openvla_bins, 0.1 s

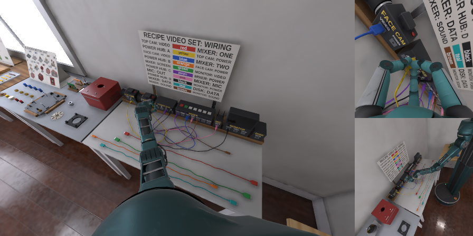R -166 -91 905, 33 -34 88, 89 -19 -41, 1, tips 0 -13 152, 0 0 147, -11 7 152. Base. Head -18 50. Camera 763, 0 -65 -76

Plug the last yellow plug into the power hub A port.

128 132 134 128 128 128 0 128 128 128 128 128 128 128 128 128 128 128 128 128 128
